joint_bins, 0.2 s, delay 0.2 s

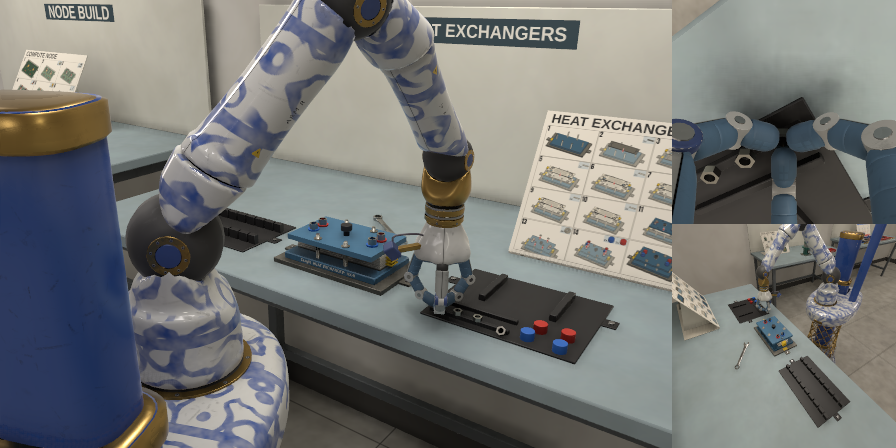R joints 71 32 32 115 -25 40 -30, 359 -288 15, 1 1 -100, 99 13 1, 8, tips 0 -13 133, 10 6 133, -10 6 133. Torso joints 504. Base. Camera -546 -354 496, 91 24 -35, 25 -97 -1

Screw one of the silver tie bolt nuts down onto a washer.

131 124 132 127 131 134 121 0 128 128 128 128 128 128 128 128 128 128 128 128 128
